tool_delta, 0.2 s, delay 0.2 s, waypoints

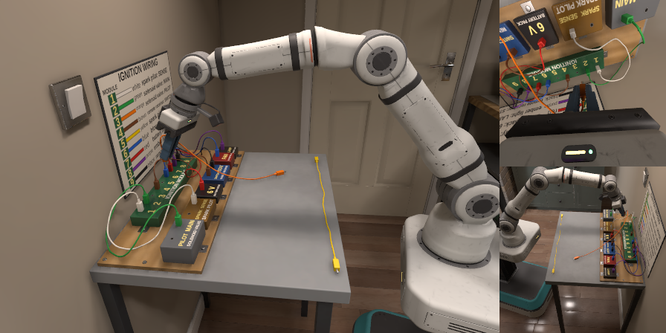R -217 324 717, -44 90 1, -28 -12 -95, 11. Base. Camera 1350, -2 46 89, 100 4 0

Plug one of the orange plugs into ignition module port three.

R493484576504484479489
